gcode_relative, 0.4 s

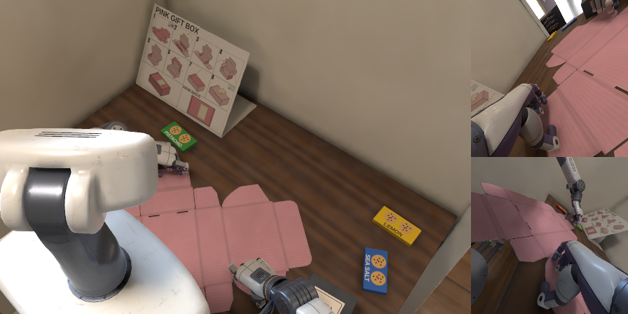R 324 -9 762, 2 18 -98, 11 98 18, 30, tips 17 16 107, 16 78 108, 6 44 74, -10 40 66, -21 39 60. L 433 379 764, 13 -12 -98, -67 72 -18, 29, tips 14 -17 107, 16 -78 108, 6 -44 74, -10 -40 66, -21 -39 60. Base. Camera -14 -301 1866, 45 42 -79, 67 -74 -1

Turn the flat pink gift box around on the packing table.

T1 G91 G1 X77.1 Y-7.5 Z-0.2 A0.0 B0.1 C-7.9 S30.9
T1 M100 (thumb) -1.2 0.5 0.1
T2 G91 G1 X0.0 Y0.0 Z0.0 A0.0 B0.0 C0.0 S33.1
T2 M100 (thumb) 2.5 1.4 -0.5
